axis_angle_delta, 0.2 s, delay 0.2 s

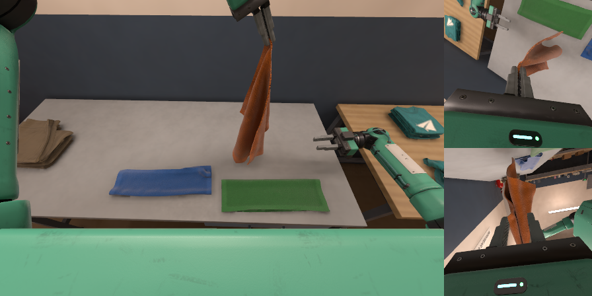R 542 -399 990, 1 99 -14, -100 1 0, 34. L 574 -113 1366, -1 -47 -88, -18 87 -46, 3. Base. Head 0 54. Camera 129 -3 1538, 58 0 -81, 0 -100 0

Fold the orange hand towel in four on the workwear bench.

right position: 0.0 0.0 0.0
left position: 0.0 0.0 0.0; rotation: -0.01 -0.41 -0.91 0.1; gripper: 0.0
base: 0.0 0.0 0.0
